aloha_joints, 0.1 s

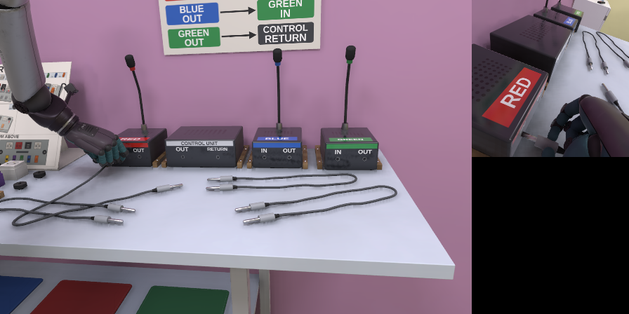R joints -3 74 23 77 90 -58 -12, 656 60 21, 35 5 -93, 14 -99 0, 2, tips 19 34 106, 19 57 108, 6 45 63, -10 43 56, -22 42 51. Torso joints 761. Base. Camera -102 -515 328, 90 30 -32, 30 -95 -5
[-0.056, 1.298, 0.398, 1.338, 1.573, -1.005, -0.204, 0.02, 0.019, 0.034, 0.106, 0.019, 0.057, 0.108, 0.006, 0.045, 0.063, -0.010, 0.043, 0.056, -0.022, 0.042, 0.051, 0.761, 0.000, 0.000, 0.000]

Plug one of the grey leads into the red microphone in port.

[-0.056, 1.300, 0.399, 1.331, 1.575, -1.005, -0.209, 0.00, 0.019, 0.041, 0.102, 0.020, 0.049, 0.103, 0.006, 0.045, 0.063, -0.011, 0.042, 0.056, -0.021, 0.041, 0.051, 0.761, 0.000, 0.000, 0.000]
